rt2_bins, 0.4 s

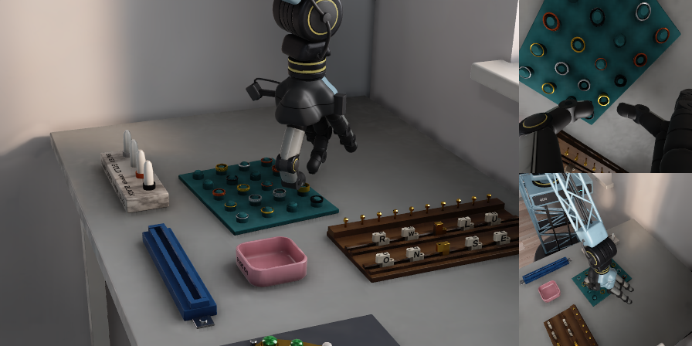R 726 48 820, 2 3 -100, 63 78 3, 36, tips 0 -31 158, 30 122 159, 0 28 160, -30 125 157. Base. Camera 376 -1213 1390, 19 90 -40, 98 -21 0

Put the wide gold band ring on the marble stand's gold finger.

0 128 128 126 128 128 128 196 128 130 128 128 128 128 128 126 128 128 128 128 128 128 128
